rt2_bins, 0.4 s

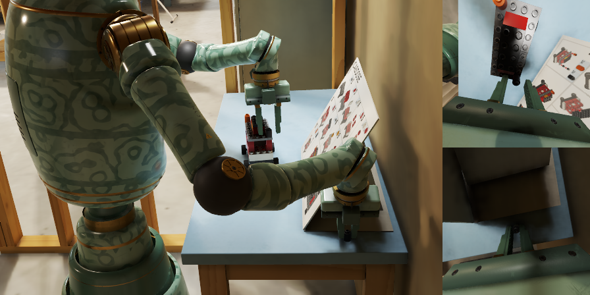R 428 -390 764, 16 28 -95, 88 -48 1, 15. L 441 -15 858, -4 -11 -99, 94 -35 0, 35. Base. Camera -153 -1217 1440, 32 85 -42, 92 -39 -8

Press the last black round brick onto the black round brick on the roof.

0 115 128 172 129 129 133 255 118 125 155 131 128 128 117 128 128 128
